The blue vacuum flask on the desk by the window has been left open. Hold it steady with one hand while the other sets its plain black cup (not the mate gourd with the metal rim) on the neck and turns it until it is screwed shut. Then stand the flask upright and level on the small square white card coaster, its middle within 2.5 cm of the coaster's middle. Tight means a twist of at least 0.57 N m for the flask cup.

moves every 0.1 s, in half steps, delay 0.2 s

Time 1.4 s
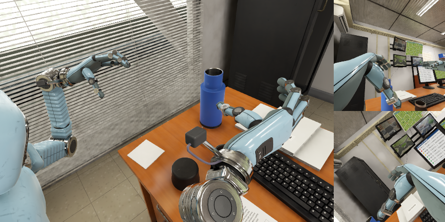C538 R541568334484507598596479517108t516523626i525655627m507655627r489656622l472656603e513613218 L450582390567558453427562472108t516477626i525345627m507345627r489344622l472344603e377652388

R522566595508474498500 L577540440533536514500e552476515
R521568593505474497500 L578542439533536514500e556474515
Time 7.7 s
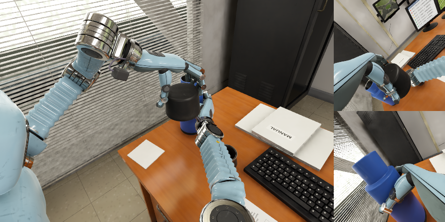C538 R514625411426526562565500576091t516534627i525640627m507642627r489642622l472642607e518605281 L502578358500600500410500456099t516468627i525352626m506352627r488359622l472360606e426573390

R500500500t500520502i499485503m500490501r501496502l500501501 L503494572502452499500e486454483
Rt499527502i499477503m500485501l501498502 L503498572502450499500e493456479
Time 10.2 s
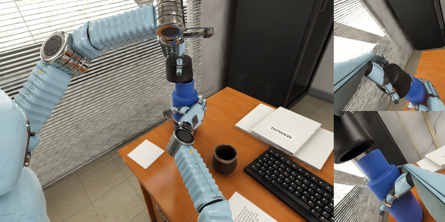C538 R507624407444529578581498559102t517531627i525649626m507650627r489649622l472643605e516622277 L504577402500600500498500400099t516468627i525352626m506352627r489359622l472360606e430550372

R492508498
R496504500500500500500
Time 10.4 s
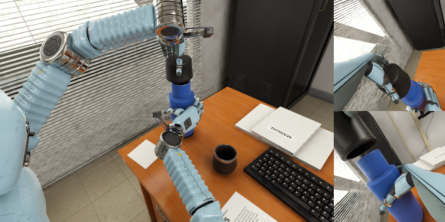C538 R503625404454529584587496549101t516532627i525649626m507650627r489649622l472643605e514626278 L504577402500600500498500400099t516468627i525352626m506352627r489359622l472360606e430550372

hold
hold
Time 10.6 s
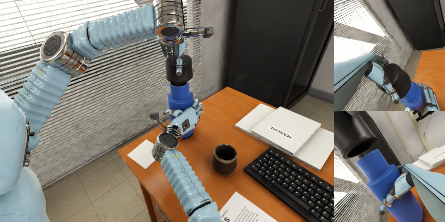C538 R503625404455529584587496548101t516532627i525649626m507650627r489650622l472643605e514628278 L504577402500600500498500400099t516467627i525352626m506352627r489359622l472360606e430550372

L499504498
L497510499
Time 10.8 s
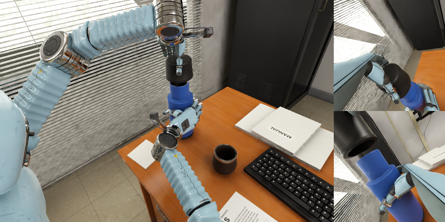C538 R502625404455529584588496548101t516532627i525649626m507650627r489650622l472643605e513628279 L504577402500600500497500400099t516467627i525352626m506352627r489359622l472360606e430550372

L497516499
L497522499
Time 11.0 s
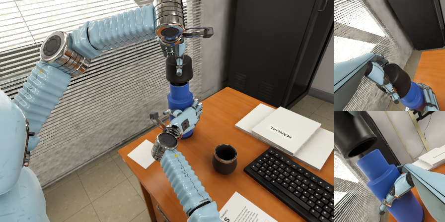C538 R502625405455529584587496548101t516532627i525649626m507650627r489650622l472643605e513628279 L504577402500600500497500400099t516467627i525352626m506352627r489359622l472360606e430550372

L499528498
Ri499473504l501495503 L500534500
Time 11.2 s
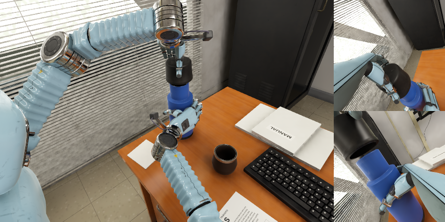C538 R502625405455529584587496548101t516532627i525649626m507650627r489650622l472643605e513628279 L504579402500600500497500400099t516467627i525352626m506352627r489359622l472360606e429551373

L501542502
R500506500498500501500 L501550502
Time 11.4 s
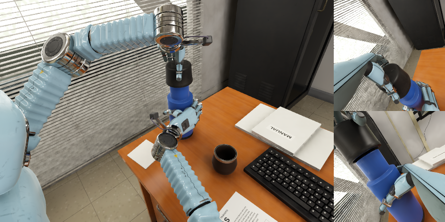C538 R502625405455529584587496548101t516532627i525649626m507650627r489650622l472643605e513628279 L504582402500600500497500400099t516467627i525352626m506352627r489359622l472360606e429552374

R501506502 L501544502
R501508502498500501500 L502534504
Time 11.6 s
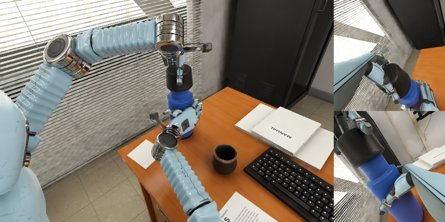C538 R502625404455529584587496548101t516532627i525649626m507650627r489650622l472643605e513628279 L504587402500600500497500400099t516467627i525352626m506352627r489359622l472360606e429554376

L501522502
L500514500
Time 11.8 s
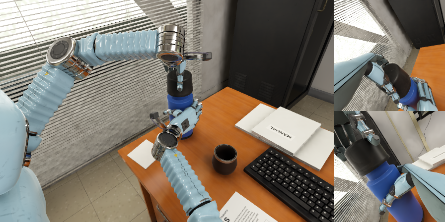C538 R502625405455529584587496548101t516532627i525649626m507650627r489650622l472643605e514627279 L504592402500600500498500400099t516467627i525352626m506352627r489359622l472360606e429556378

hold
L500502500501502502500
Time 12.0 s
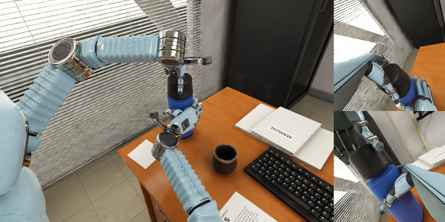C538 R502625405455530584587496549101t517532627i525649626m507650627r489650622l473643605e514627279 L504595403500600500497500400099t516467627i525352626m506352627r489359622l472360606e429557379

L500502500503520501500e475492513
L498502501502542499500
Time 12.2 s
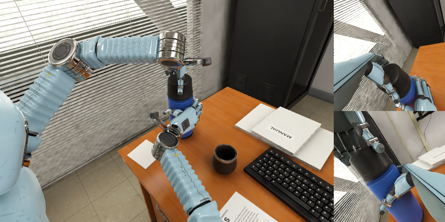C538 R503625405455530584587496548101t517532627i525649626m507650627r489650622l473643605e514627279 L504595403500600499498499400098t516467627i525352627m506352627r489359622l472360606e429557379

L495504503500568500500
L494504506501588502500
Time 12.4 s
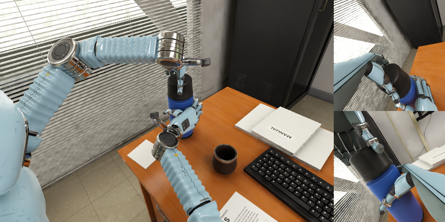C538 R503625405455530584588496548101t517532627i525649626m507650627r489649622l473643605e513627279 L505595402500600500491500400098t516467627i525352627m506352627r489359622l472360606e427556380

R500508500 L493504504502598499500e384526559
L494504506500598500500e392534548
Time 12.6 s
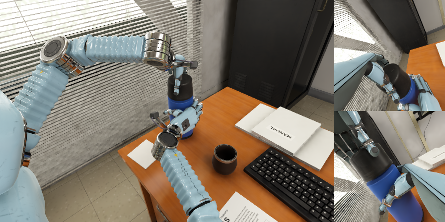C538 R503625405455530584588496548101t517532627i525649626m507650627r489650622l473643605e513627279 L504595403500600499468499405099t516467627i525352627m506352627r489359622l472360606e418557386

L496504505500594500500e417540536
L497506506501590497500i497526503
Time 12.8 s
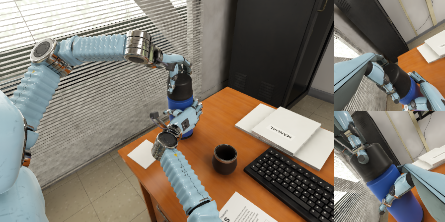C538 R503625405455530584588496548101t517532627i525649626m507650627r489650622l473643605e513627279 L503596403499600500443499418099t516467627i525352627m506352627r489359622l472360606e405559393

R500506500 L498504508501588497500
L499504510500584500500e512554521
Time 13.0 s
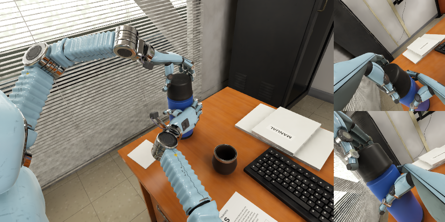C538 R502626405455530584587496548101t517532627i526649626m507650627r489650622l473643605e513627279 L503596404498600499417498444099t516467627i525352627m506352627r489359622l472360606e396564397

L500502509499582498500e542562518
L502504508499582498500e571554505
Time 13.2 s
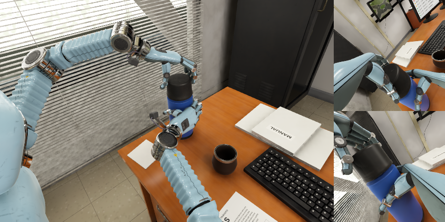C538 R502626405455530584588496548101t517532627i526649626m507650627r489650622l473643605e513627279 L502596404499600500401499483099t517467627i525352626m506352627r489359622l472360606e393568399

R502506499e503496496 L503504510499578498500e596530488
L504504507499566498500
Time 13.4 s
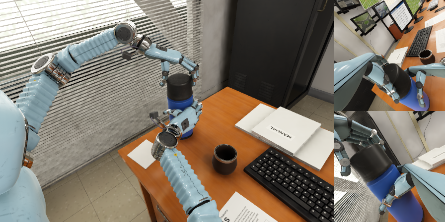C538 R502626405455530584588496548101t517532627i526649626m507650627r489650622l473643605e513627279 L502596405499600500401499514098t517467627i525352626m506352627r489359622l472360606e398575401

L504504503501550497500t499485503i498518503m501511501r500503500
L507502496499528498500t500496502i499505501m500503500r500501500
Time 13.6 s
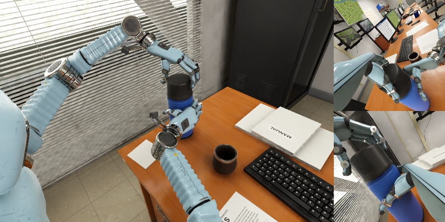C538 R502626405455530584588496548101t517532627i526649626m507650627r489650622l473643605e514627279 L503596406499600500410499543098t517467627i525352626m506352627r489359622l472360606e408578400

L512502493t500501501i500499500m500499500r500499500l500499500
L509502495t500502500i500496500m500496500r500496500l500497500
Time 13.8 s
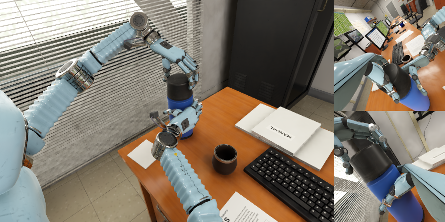C538 R502626405455530584588497548101t517532627i526649626m507650627r489650622l473643605e514626279 L503596406500600501420499560098t517467627i525352626m506352627r489359622l472360606e418578396

L505502497499494498500t500505499i500493500m500493500r500492500l500494500
L504502500499476498500t499509497i500495500m500495500r500491500l500487498
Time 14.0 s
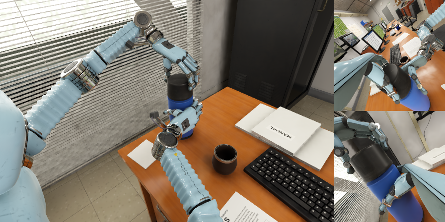C538 R503626405455530584588496548101t517532627i525649626m507650627r489650622l473643605e514626279 L504596406499600501423499563100t517469628i525352627m506352627r488359622l472359606e422577394

L502502499499458498500t499510496i500499500m500498500r500491500l499486495
Ri498472504r500495501l502494503 L499502498499438498500t499510496l500495499e396498534
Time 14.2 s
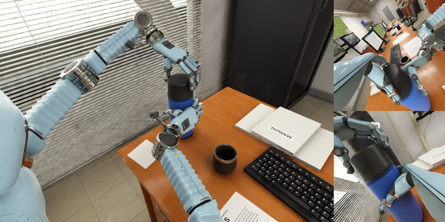C538 R503625405455530584588497548101t517532627i525649626m507650627r489650622l473643605e514626279 L504596405499600501421499562106t517471627i525348627m506349627r488355622l472356606e421577394

L498500496499424498500t499509497i500501501l501502502
L498498496501418497500t499501501l501502502
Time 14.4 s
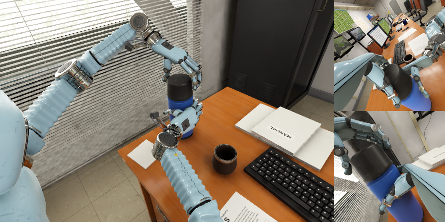C538 R503626405455530584587496548101t517532627i525649626m507650627r489650622l473643605e514626279 L505596406499600501413499549108t516478625i525346627m506346627r488349622l472345603e413579398

L500498496501416497500t500495503
L500498496499414498500t500492503
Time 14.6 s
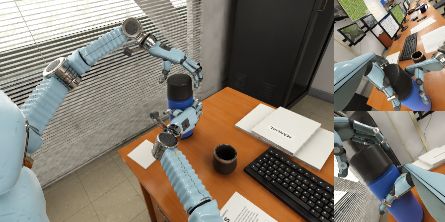C538 R503626405455530584587496549101t517532627i525649626m507650627r489649622l473643606e514626279 L504596405499600501402499522108t516483623i525347627m506346627r488347622l472345604e402577401

L501500497499410498500e514456481
L504498498501406497500t500497500
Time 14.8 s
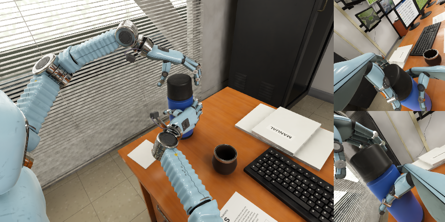C538 R503626405455530584587496549101t517532627i525649626m507650627r489649622l473643606e514626279 L504596405499600501401499489108t515482625i525347627m506346627r488346622l472346604e396573400

L504496498502404499500
L502496499502404499500e598462453
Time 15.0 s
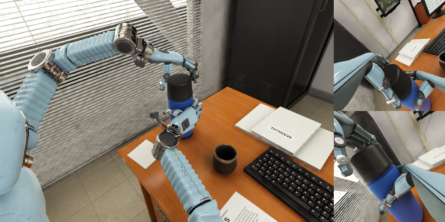C538 R503626405455530584587496548101t517532627i525649626m507650627r489649622l473643606e514626279 L504597405499600500410499456108t516476626i525347628m506347627r488346622l472345604e397568398

L502498499502404499500
L502496499503412501500t500495500i500505500m500506500r500505500l500503502
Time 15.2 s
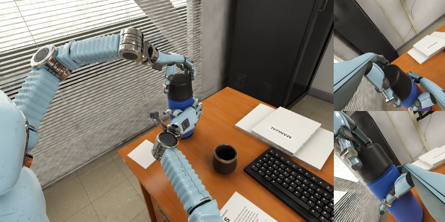C538 R503626405455530584587496548101t517532627i525649626m507650627r489649622l473643606e514626279 L504596405500600499432499427108t516475626i525347628m506347627r488346622l472345604e405564395

L502498499501430502500
L499500498501456502500t500495501i500505500m500506501r500505500l500504502
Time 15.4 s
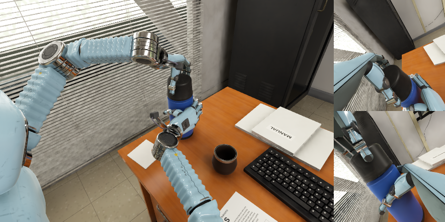C538 R503626405455530584587496548101t517532627i525649626m507650627r489649622l473643606e514626279 L505596405501600499462500407108t516475626i525347628m506347627r488346622l472345604e416561389

L497500499503480501500t500497502i500505499m500506500r500505500l500505500
Lt500494500i500505500m500505500r500505500l500505500
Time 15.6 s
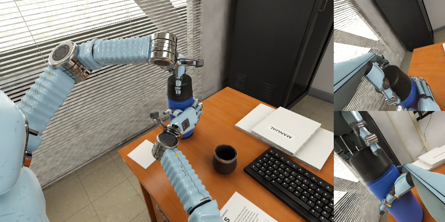C538 R503626405455530584587496548101t517532627i525649626m507650627r489649622l473643606e514626279 L505596405501600499489500401104t516471626i525351628m506351627r488350622l472348606e427560383

Li500505500m500505500r500505500l500504499
Li500506500m500505500r500505500l500504499
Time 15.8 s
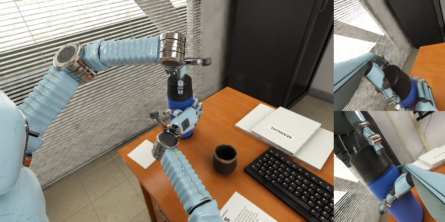C538 R503626405455530584587496548101t517532627i525649626m507650627r489649622l473643606e514626279 L505596405500600500497500400101t516470627i525352628m506353627r488352622l472350607e430561381

Lt500500501i500501500m500501500r500506500l500505500
Lt500494501i500504501m500502500
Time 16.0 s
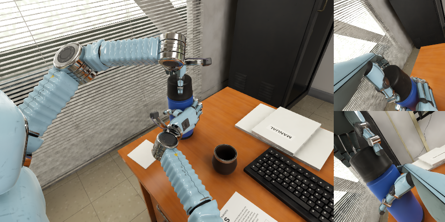C538 R503626405455530584587496548101t517532627i525649626m507650627r489649622l473643606e514626279 L505596405500600501498501400092t516465627i525356627m506357627r488356622l473354607e430561381

L500500500500510500500t501481501i499511503m500506501
L500502500500528500500t501473501i499518503m500510501r500504501e464494522
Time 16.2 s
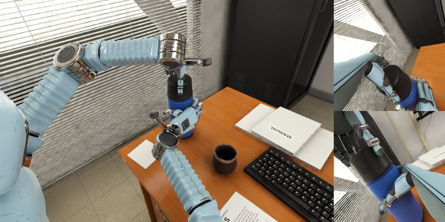C538 R503626405455530584587496548101t517532627i525649626m507650627r489649622l473643606e514626279 L505596404500600501498501400098t515471627i525356627m506356627r489359622l473358606e430560381

L496502502500552500500i499519503m501511501r500505501
L496504505500576500500t501476501m501513501r501505501
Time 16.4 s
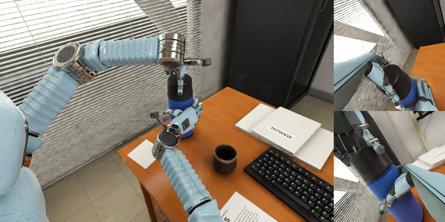C538 R503626405455530584587497548101t517532627i525649626m507650627r489649622l473643606e514626279 L505596404500600500495500400099t516471627i525355627m506355627r488361622l473359607e429560381

L498506508500592500500t501478501i499522503m501515501
L498506508500598500500e390530553
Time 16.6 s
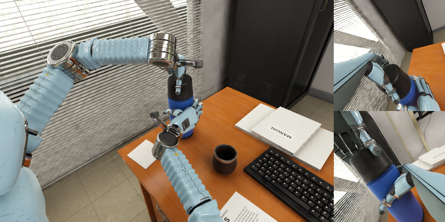C538 R503625405455530584587497548101t517533627i525649626m507650627r489649622l473643606e514626279 L505596403500600500476500403099t516468626i525353627m506352627r488359622l473359607e422560386

L499506507500598500500
L499508507500594500500
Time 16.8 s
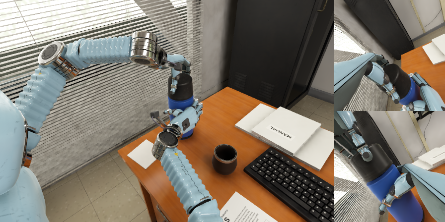C538 R503625405455530584588497548101t517533627i525649626m507650627r489650622l473643606e514626279 L504596404500600500445500417099t517468626i525352627m506352627r488359622l473359607e410562393

Rt497521501r501495501l501494503 L499506507500592500500
R496508500 L502506508499590498500
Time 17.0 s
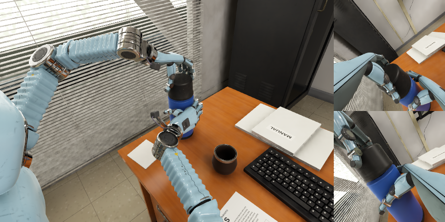C538 R503625405455530584588497548101t517533627i525649626m507650627r489650622l473643606e514626279 L504596404499600500418499443099t518467626i525352626m506352627r488358622l473359607e400566397

L502506508499588498500
L504506507499584498500t498479501i498524503r501506501
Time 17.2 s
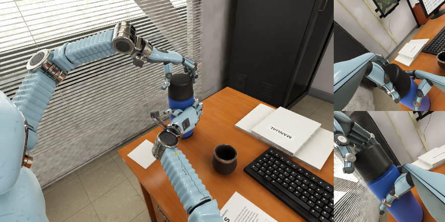C538 R503625405455530584588497548101t517533627i525649626m507650627r489650622l473643606e514626279 L503596404498600500403498474099t518467626i525351626m506352627r488358622l473359607e395570399

L506506506499582498500
L505506504500572500500
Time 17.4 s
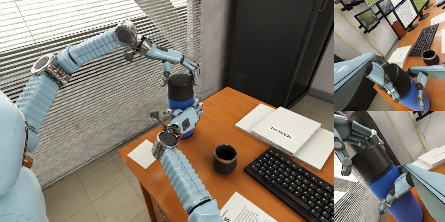C538 R503625405455530584588497548101t517532627i525649626m507650627r489650622l473643606e514626279 L503596405499600501400499508099t518467626i525351626m506351627r488358622l473359607e397575401

L505506502500558500500t498481502i498522503m500514501r501505501
L506506499500536500500t499491504i499510502m500507501r500502500
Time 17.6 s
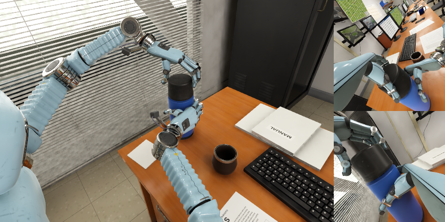C538 R503625405455530584588497548101t517532627i525649626m507650627r489650622l473643606e514626279 L503596406499600501405499531099t518467626i525351626m506352627r488358622l473359607e406578400

L507504496t500501500i500499500m500499500r500499500
L505504497t500502501i500497500m500497500r500497500l500497500
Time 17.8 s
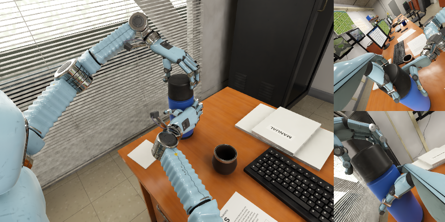C538 R503625405455530584588497548101t517532627i525649626m507650627r489650622l473643606e514626279 L504596406500600501419499558099t518467626i525351626m506351627r489358622l473359607e418578396

R497508499 Lt500504499i500494500m500494500r500495500l500495500
L503504501499486498500t499507498i500494500m500494500r500491500l499485495
